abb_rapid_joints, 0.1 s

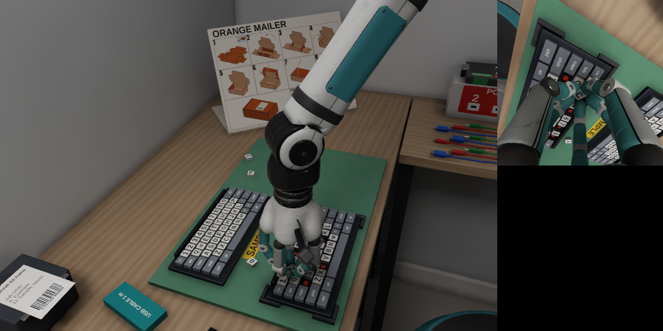R joints -44 62 83 0 35 63, 488 417 59, 0 0 -100, 95 -32 0, 16, tips 0 -16 147, 15 -4 146, 9 14 147, -10 13 146, -15 -5 147. Torso joints 865. Camera 269 909 625, 43 -71 -55, -87 -49 -4
MoveAbsJ [-44.2,62.4,82.6,0.1,34.9,62.8], vmax, fine, tool0;
g_MoveTo 16.3;
Set_thumb [0.0,-15.7,146.9];
Set_index [14.7,-4.2,146.4];
Set_middle [9.0,13.8,146.5];
Set_ring [-9.9,12.9,146.0];
Set_little [-15.3,-4.8,146.6];
Set_torso [865.1];

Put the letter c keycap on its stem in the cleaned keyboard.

MoveAbsJ [-43.9,60.6,86.7,0.1,32.7,79.4], vmax, fine, tool0;
g_MoveTo 13.4;
Set_thumb [0.0,-14.9,146.2];
Set_index [13.9,-4.3,146.3];
Set_middle [8.0,12.4,145.7];
Set_ring [-9.5,11.6,145.4];
Set_little [-14.1,-4.5,146.0];
